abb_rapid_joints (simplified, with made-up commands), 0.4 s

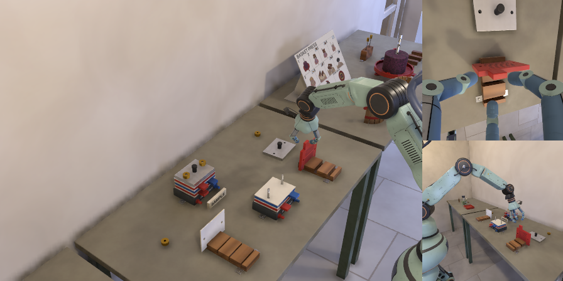R joints 17 37 79 -21 44 117, 602 -253 181, 18 -34 -92, -52 -83 21, 49, tips 0 -32 146, 28 16 146, -28 16 147. Torso joints 308. Base. Camera -99 1203 1269, 52 -64 -57, -78 -62 -2
MoveAbsJ [16.7,36.8,79.4,-21.1,44.4,117.2], v10, fine, tool0;
g_MoveTo 48.6;
Set_thumb [0.0,-32.1,146.3];
Set_index [27.7,16.3,146.5];
Set_middle [-28.4,16.1,146.8];
Set_torso [308.1];
Set_base [0.0,0.0,0.0];

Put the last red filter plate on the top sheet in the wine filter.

MoveAbsJ [17.8,47.3,59.9,-19.5,62.5,116.9], v200, fine, tool0;
g_MoveTo 48.5;
Set_thumb [0.0,-32.2,146.3];
Set_index [27.8,16.4,146.4];
Set_middle [-28.5,16.0,146.8];
